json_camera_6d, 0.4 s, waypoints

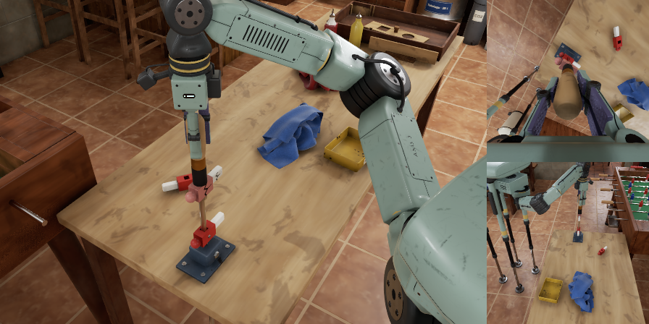R -83 -36 788, 0 77 64, 1 -64 77, 32. Base. Camera 806, 0 -77 -64
{"arm": {"position": [-0.083, -0.036, 0.788], "rotation": [-1.000, -0.005, 0.006, 0.008, -0.640, 0.768], "gripper": 0.032}, "base": [0.000, 0.000, 0.000]}

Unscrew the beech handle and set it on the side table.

{"arm": {"position": [-0.083, -0.036, 0.788], "rotation": [-1.000, -0.008, 0.015, 0.017, -0.641, 0.767], "gripper": 0.043}, "base": [0.000, 0.000, 0.000]}
